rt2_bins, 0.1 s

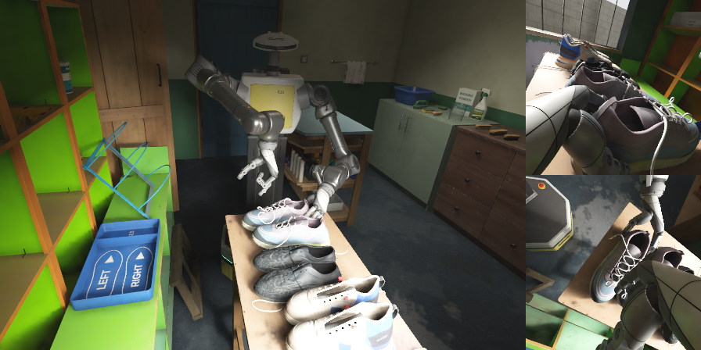R 659 -102 380, 10 -66 -75, -1 75 -66, 58, tips 10 0 134, 16 102 135, 7 47 80, -11 43 71. L 647 78 237, 6 -77 -63, -100 -7 -2, 66, tips 12 -7 134, 28 -89 135, 9 -90 135, -10 -93 131. Base. Camera 1611 -123 869, -90 6 -43, 4 100 5

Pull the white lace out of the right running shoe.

0 128 131 127 143 129 130 111 128 128 128 128 128 128 128 128 128 128 128 128 128 128 128 128 128 128 129 128 128 128 128 128 128 128 128 128 128 128 128 128 128 128
